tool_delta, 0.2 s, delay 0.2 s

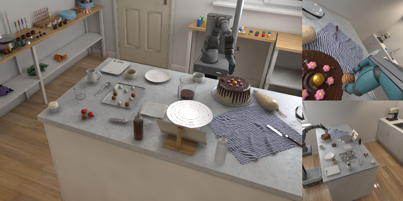R 538 946 1714, 0 100 1, 8 1 -100, 13, tips 13 22 105, 13 57 105, 6 38 54. Base. Camera 1162, 1 57 82, 100 -1 0

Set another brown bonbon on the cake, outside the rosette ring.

R483532577499500506487t501507498i501493499m500499501
